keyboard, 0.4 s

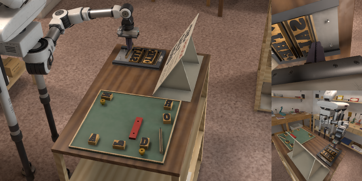R -90 1160 1895, 1 100 0, -96 1 29, 2. Base. Camera 1226, -3 61 79, 100 5 0

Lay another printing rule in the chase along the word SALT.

> a1 f12 s2 i3 x2
